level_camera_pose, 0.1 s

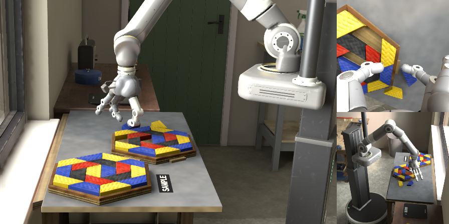R -128 557 1767, 0 100 1, -65 -1 76, 43, tips 0 -34 158, 30 124 157, 0 32 160, -30 125 157. Base. Camera 1465, 1 28 96, 100 -5 0
R468639692500600501435499576043t500500500i500500500m500500500r500500500 B500500500

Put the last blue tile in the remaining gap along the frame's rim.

R469638699500600500426500567042
